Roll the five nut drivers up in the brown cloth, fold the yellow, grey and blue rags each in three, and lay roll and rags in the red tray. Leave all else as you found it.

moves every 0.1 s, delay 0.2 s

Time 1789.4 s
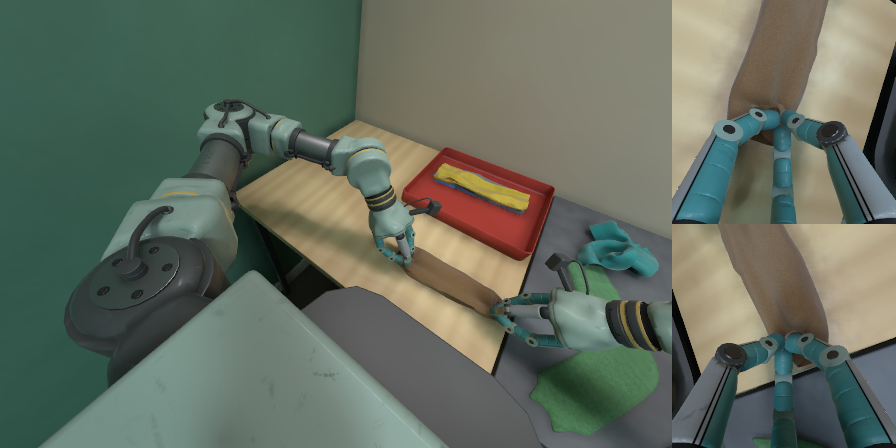C550 R577609285457583536588548495000t500493647i506506648m492504644e632550200 L536609315542583463513454412002t500505648i508492647m492493644e444554358

hold
hold
hold
R499500498 L499500499
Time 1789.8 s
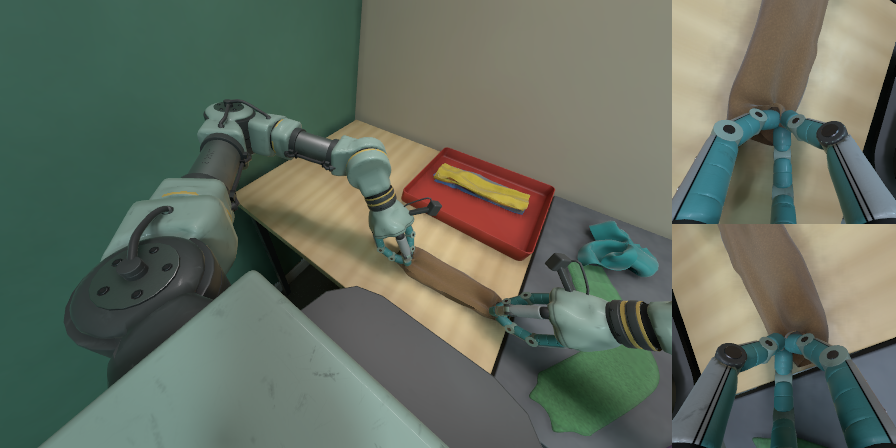C550 R577609285457583536588548495000t500493647i506506648m492504644e632550200 L536609315542583463513454412002t500505648i508492647m492493644e444554358

R499501498 L498502498
R498502497 L498503498e502500500
R498502497 L498503498e501500500
R498502497 L498502498e501500500
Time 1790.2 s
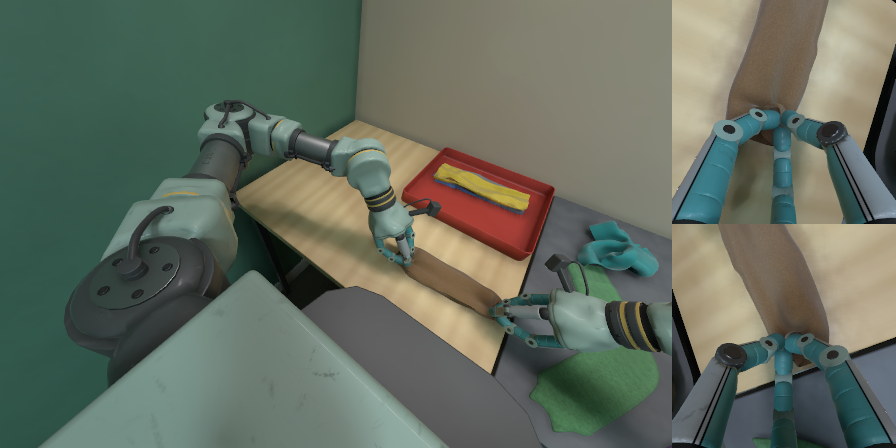C550 R577609284457583536588548495000t500493647i506506648m492504644e632551200 L536609315542583463513454412002t500505648i508492647m492493644e444554358

R499501497 L498502498e500502500
R498502497 L498503498e501502500
R498502497
L498500499
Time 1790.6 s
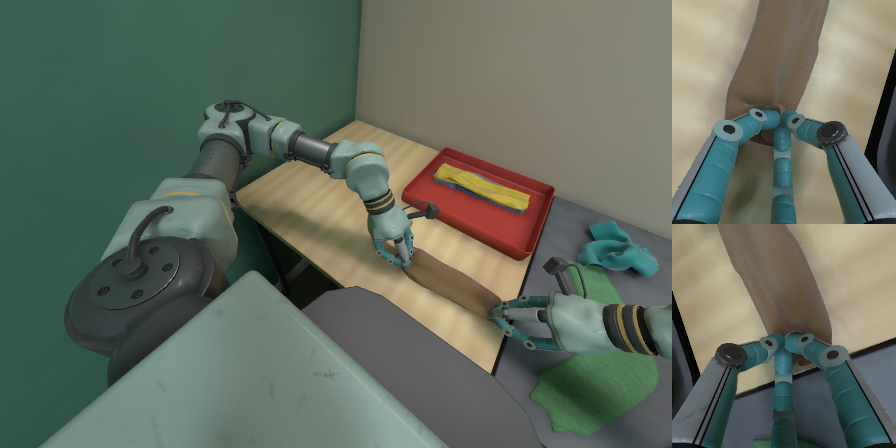C550 R576610284457583536588548495000t500492647i506506648m492504644e632551200 L536611314543583463513454412002t500505648i508492647m492493644e444554358

hold
L499500499
L499500499
hold
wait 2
